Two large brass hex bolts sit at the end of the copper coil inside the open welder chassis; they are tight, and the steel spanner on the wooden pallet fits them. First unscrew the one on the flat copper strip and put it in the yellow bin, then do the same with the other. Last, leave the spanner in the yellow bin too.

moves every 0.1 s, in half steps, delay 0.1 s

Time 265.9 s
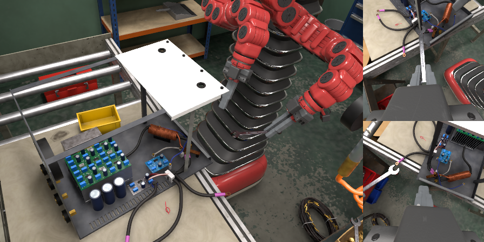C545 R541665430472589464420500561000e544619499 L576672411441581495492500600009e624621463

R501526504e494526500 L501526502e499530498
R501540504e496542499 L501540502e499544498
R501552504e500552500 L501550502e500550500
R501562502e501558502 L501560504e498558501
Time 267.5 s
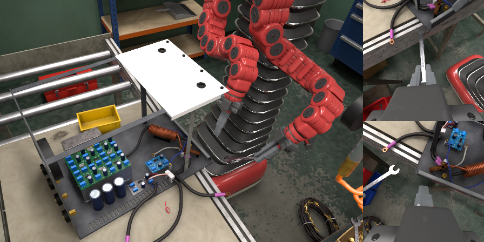C545 R541699430472589464420500561000e543651499 L576707411441581495492500600009e624654463

R501548502e500550500 L501546502e500550500
R501548502e500550500 L501548502e500550500
R501544502e500550500 L501544502e500550500
R501538504e499546498 L501540502e501548498
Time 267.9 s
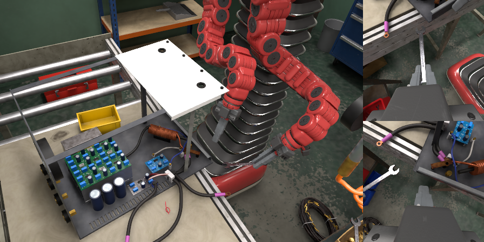C545 R541708430472589464420500561000e543660499 L576716411441581495492500600009e624663463

R501528504e499538498 L501528502e503538497
R501516502 L501514502
hold
hold
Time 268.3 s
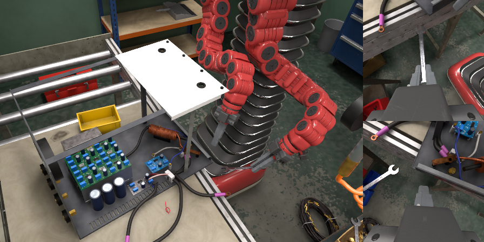C545 R540713431472589464420500561000e543667498 L576721411441581495492500600009e625670463

hold
hold
R491502496498506501500
R479508491498512501500
R470512487498518501500
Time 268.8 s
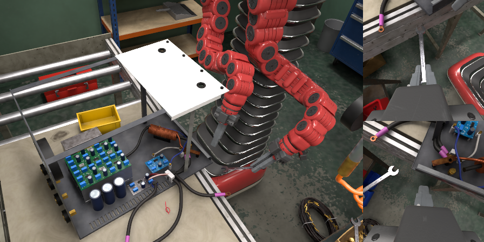C545 R540714430472589464422500562000e543667498 L576721411441581495492500600009e624670463

R467512486496518501500
R471504485496512501500
R476500486
R478498487498504501500
